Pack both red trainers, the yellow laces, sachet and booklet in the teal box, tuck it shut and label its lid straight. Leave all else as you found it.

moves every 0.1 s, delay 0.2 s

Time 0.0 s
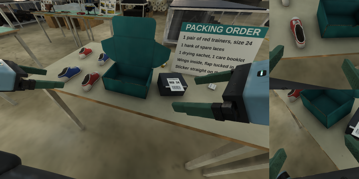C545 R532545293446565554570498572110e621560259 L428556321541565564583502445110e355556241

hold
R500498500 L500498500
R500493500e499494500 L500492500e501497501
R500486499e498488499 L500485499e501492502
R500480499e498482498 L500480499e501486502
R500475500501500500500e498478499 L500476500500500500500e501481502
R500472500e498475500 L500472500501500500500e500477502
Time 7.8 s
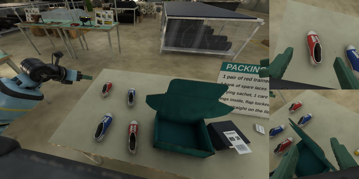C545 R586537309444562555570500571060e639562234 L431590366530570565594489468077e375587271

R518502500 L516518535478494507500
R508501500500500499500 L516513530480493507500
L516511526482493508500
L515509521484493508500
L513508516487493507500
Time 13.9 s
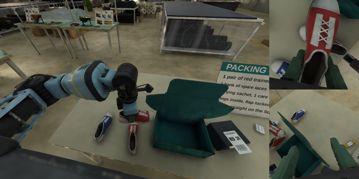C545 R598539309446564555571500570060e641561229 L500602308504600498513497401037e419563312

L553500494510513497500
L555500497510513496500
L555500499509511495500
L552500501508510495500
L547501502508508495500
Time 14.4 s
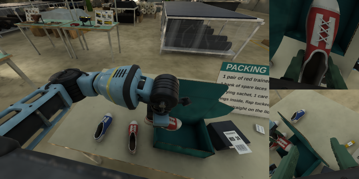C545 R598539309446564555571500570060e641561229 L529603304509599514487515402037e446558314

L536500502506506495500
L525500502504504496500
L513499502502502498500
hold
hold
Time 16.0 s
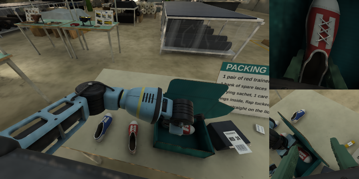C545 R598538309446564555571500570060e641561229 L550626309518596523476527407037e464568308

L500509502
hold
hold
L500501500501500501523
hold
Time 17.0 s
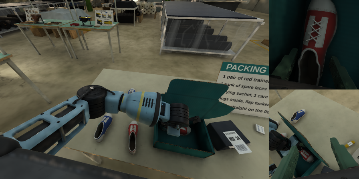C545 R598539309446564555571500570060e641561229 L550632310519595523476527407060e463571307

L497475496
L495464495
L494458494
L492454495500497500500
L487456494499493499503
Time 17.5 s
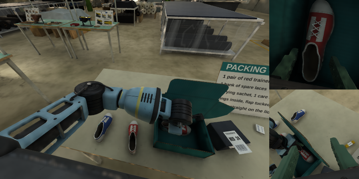C545 R598538309446564555571500570060e641561229 L549622309519595523476528407060e462567309

L476469491498485498500
L465484489497477497504
L462494491496472497500
L464497494496471497500
L467499496496470497500
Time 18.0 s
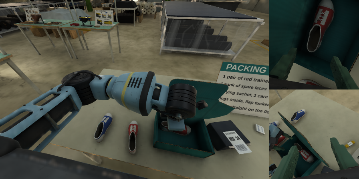C545 R598539309446564555571500570060e641561229 L539603304517595525498526403065e455559313

L470500498496470497504e480496503
L473501500495471497500e480490504
L475501501495471496500e480487504
L476503501495471496500e481494502
L477501502495471496504
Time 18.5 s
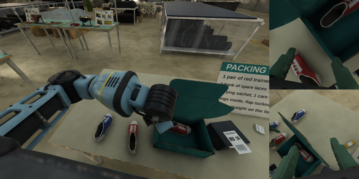C545 R598538309446564555571500570060e641561229 L521602303510596525551517416069e443559315

L478501501495471496500e481499500
L478502501495471497500e481493500
L478501502495472497500e480497499
L479501502496473497500e480504498
L480502502496476498500e482506497
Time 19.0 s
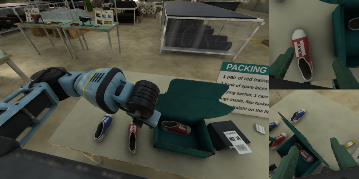C545 R598538309446564555571500570060e641561229 L509603303505598521589505455073e432557315

L482501502496481499500
L486501501497486500500
L491501501498490500500
hold
L499500500
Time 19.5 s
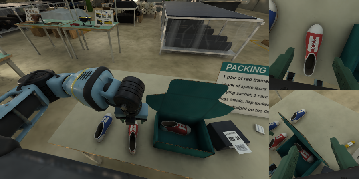C545 R598539309446564555571500570060e641561229 L498604304501599515600500494073e423559314

hold
hold
L500508495
L501516489
L502524483
L502528480500501500500
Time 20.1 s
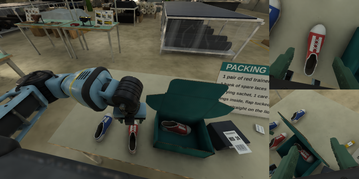C545 R598539309446564555571500570060e641561229 L497605304500599514600500498073e422560313

L501530480
L501530482500501500500
L501527488
L501523494
L501521499e500508497
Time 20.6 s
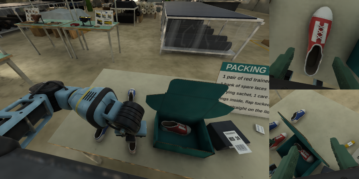C545 R598539309446564555571500570060e641561229 L498620294500599514600500497073e425570311

L500521502e499506498
L500519503
L500516502
L500509501
hold
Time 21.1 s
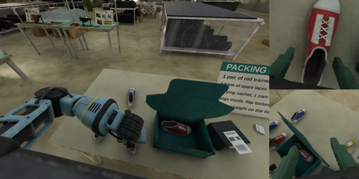C545 R598538308446564555571500570060e641561229 L498632293501599514600500496073e424575310

hold
L500500500500500500460
L500500501500500500460
L500500500500500500460
L500500500500500500460
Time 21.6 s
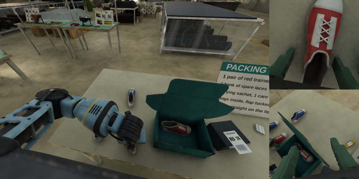C545 R598538309446564555571500570060e641561229 L498634293501599514600500496064e424576309

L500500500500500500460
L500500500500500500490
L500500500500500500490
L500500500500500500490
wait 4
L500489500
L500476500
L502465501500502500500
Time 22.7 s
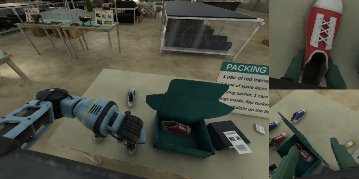C545 R598538309446564555571500570060e641561229 L498634293501599514600500496037e424576309

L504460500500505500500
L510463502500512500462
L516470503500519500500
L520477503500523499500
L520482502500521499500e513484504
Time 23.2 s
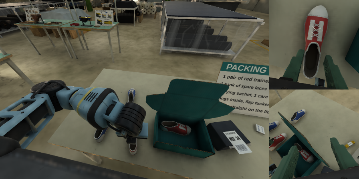C545 R598538309446564555571500570060e641561229 L501617294502599514599499487034e427568312

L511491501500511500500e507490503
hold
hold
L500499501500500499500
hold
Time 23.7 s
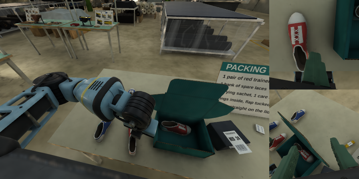C545 R598539309446564555571500570060e641561229 L508609294507599513592499460000e432562314

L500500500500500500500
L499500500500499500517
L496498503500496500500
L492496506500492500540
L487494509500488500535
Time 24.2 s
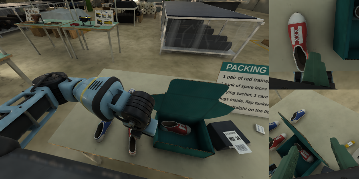C545 R598538309446564555571500570060e641561229 L508609295507599513592498461004e431562314

L484492510500484501540
L482491511500483501527
L483492511500484501500
L487494509500487501500e490491500
L491496506500491501500e495489500
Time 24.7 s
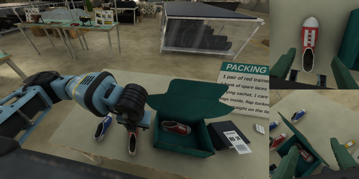C545 R598538309446564555571500570060e641561229 L501605299504599514599499484073e425560314

L496498502500496501500e498494500
Le499497500
L500500500
hold
L500501499
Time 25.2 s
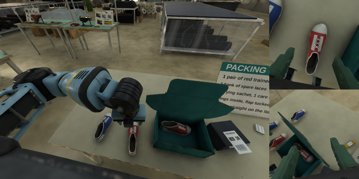C545 R598539309446564555571500570060e641561229 L497604302500599514600500498073e422557314

L501508495
L502516490500501500500
L502523485
L503528482500502500500
L503530482
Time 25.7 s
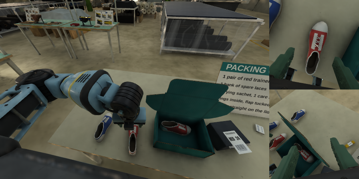C545 R598539309446564555571500570060e641561229 L497607300500599514600500497073e423559314

L503530485500501500500
L502526490
L501523496
L500522500
L500521502
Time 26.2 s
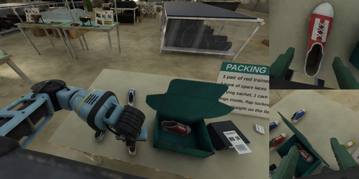C545 R598539309446564555571500570060e641561229 L498622292500599514600500495073e426569312

L500518502
L500515502e498504499
L500510501500501500500
hold
hold
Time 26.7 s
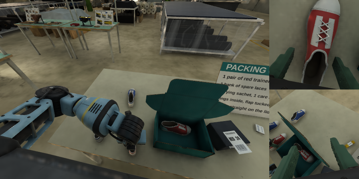C545 R598539309446564555571500570060e641561229 L498633292500599514600500495073e425574310

L500499500500500500460
L500500500500500500460
L500500500500500500460
L500500500500500500460
L500500500500500500460
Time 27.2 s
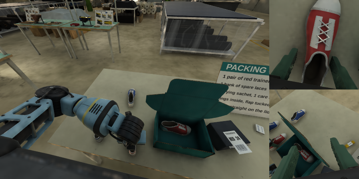C545 R598539309446564555571500570060e641561229 L498634292501599514600500494054e425574310

hold
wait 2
L500489500
L500476500
L501465501500501500500
L504461501500504500500
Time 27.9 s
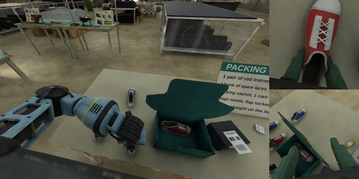C545 R598539309446564555571500570060e641561228 L498632292501599514600500494037e425573310

L510464501500512499500
L516471502501519498500
L519477504502523499500e512480506
L521480504502524499500e513481505
L522483503501524499500
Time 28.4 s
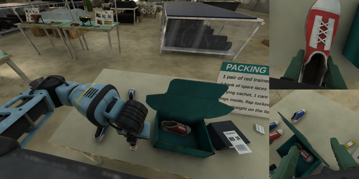C545 R598539309446564555571500570060e641561229 L502614293504599514597499477037e428564314

L522486503500524499500
L523489503500524500500
L524491502500524500500
L525493502500525500500
L525495502500525500500
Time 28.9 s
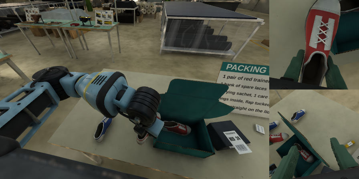C545 R598539309446564555571500570060e641561229 L515605295511599512577499436037e436556315

L526497501500524500500
L527498501500524500500
L528499501500524500500
L528500500500524500500
L528501499501524500500
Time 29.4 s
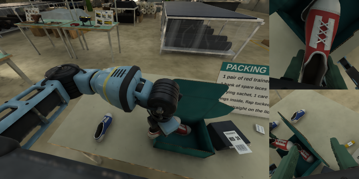C545 R598539309446564555571500570060e641561229 L529603296514599505540499408037e447554315

L528501499501524500500
L525501499501522500500
L522502499501519500500
L516502499501514499500
L511501499500509499500
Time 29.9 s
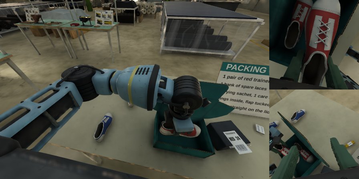C545 R598539309446564555571500570060e641561229 L544603295514599499496499400037e460554312

L506500500500505500500
hold
hold
hold
L499511500
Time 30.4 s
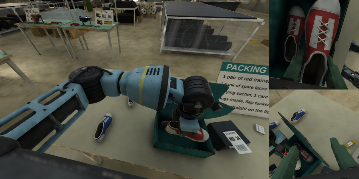C545 R598538309446564555571500570060e641561229 L549604295513599497480500402037e466554311

L500523500
L500533500
L500538500
L500536500
L500530500
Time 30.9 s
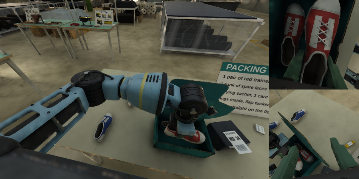C545 R598539309446564555571500570060e641561229 L549613295513599497480500402037e465558310

L500524500
L500519500
L500516500
L500514500
L500509500
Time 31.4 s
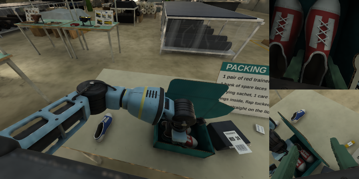C545 R598538309446564555571500570060e641561229 L549629295513599497480500402037e465567308

hold
hold
hold
L500500500500499500513
hold
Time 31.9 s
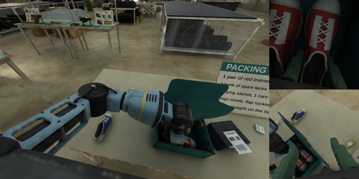C545 R598538309446564555571500570060e641561229 L549633295513599497480500402037e465569308

hold
hold
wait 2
L499489500
L498477500
L497466501
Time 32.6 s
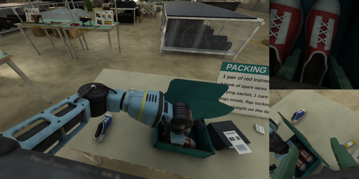C545 R598539309446564555571500570060e641561229 L549632295513599497481500402050e465569308

L496459501
L496453501500500499500
L495452501500500498500
L488453506500498494500
L480456512501495490503e462481512
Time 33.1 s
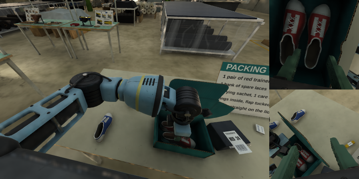C545 R598539309446564555571500570060e641561229 L547611295515599498481501402050e463559311

L474459518502492487500
L472462521502490485500
L471465524503488484500
L471467526504487484504
L470467527503486484500
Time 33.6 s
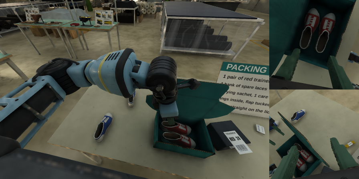C545 R598538308446564555571500570060e641561229 L535588304537593505496507400053e443550316

L469467528503485483500
L468468528503484484500
L468467526502484485503
L468466525502485486500
L468466526502486487500e460494483
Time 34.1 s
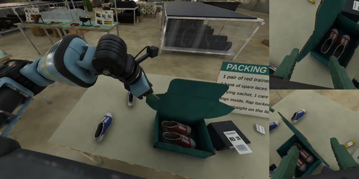C545 R598538308446564555571500570060e641561229 L518569319559577524527509404060e414550312

L467467526501486488500e465493483
L466467525501486490500
L468470524501487492500
L471471523501488494500
L477479518500491496500
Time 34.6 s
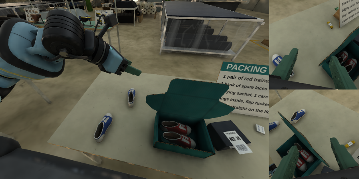C545 R598538308446564555571500570060e641561229 L499551333566562543553503415060e394548304

L484486512500494497500
L492493506
L498498502500498500500
hold
L501501500
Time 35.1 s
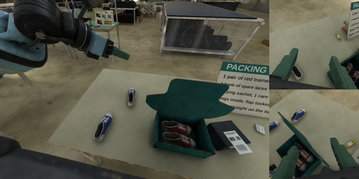C545 R598538308446564555571500570060e641561229 L490542340564557551563500422060e387545299

hold
hold
B499501502
L500500500 B498503508
B496506516
B493509526
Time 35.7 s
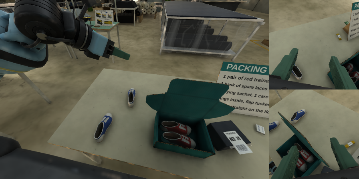C545 R598538308446564555571500570060e641561229 L490542340563558552564500423060e387545299

B490512534
B488515542
B486517550
B484519557
B482521562
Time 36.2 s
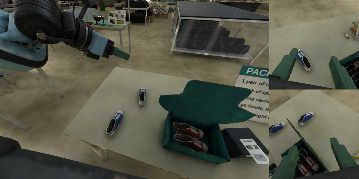C545 R598538308446564555571500570060e641561229 L490542340563558552564500423060e387545299

B480523567
B478525572
B477526576
B477527579
B476527581
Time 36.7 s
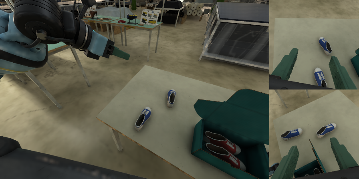C545 R598538308446564554571500570060e641561229 L490542340563558552564500423060e387545299

B476527580
B476527581
B477527579
B477526578
B478525575
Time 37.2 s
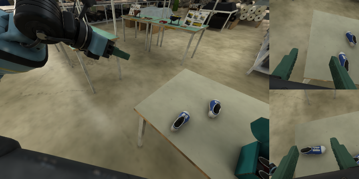C545 R598538308446564554571500570060e641561229 L490542340563557552564500423060e387545299

B479524570
B481522565
B483520560
B485518554
B487517547
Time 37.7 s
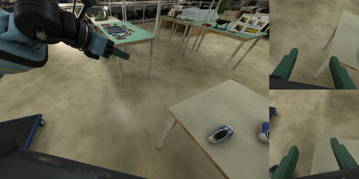C545 R598538308446564555571500570060e641561229 L490542340563557552564500423060e387545299

B489514539
B491511531
B494508523
B496505515
hold
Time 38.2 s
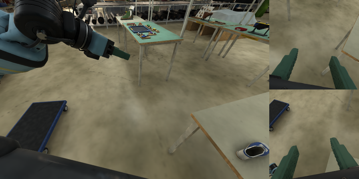C545 R598538308446564555571500570060e641561229 L490542340563557552564500423060e388545300

B502501499
B506503495
B511505492
B516507489
B520509486
